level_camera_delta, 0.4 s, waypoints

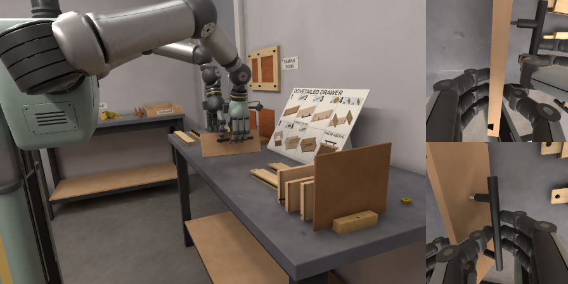R 68 228 1033, -11 98 16, 31 18 -93, 6, tips 0 -13 144, 23 11 146, 0 11 146, -23 11 146. L 11 217 1074, 7 96 -27, 31 -28 -91, 12, tips 0 15 143, 23 -15 146, 0 -15 146, -23 -15 146. Base. Camera 1141, -2 22 97, 100 7 0

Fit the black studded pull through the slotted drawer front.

R497503511500500500494t500517492i500489495m500490496r500489495 L500499500500500500488t500479490i500512495m500512495r500512496 B500500500
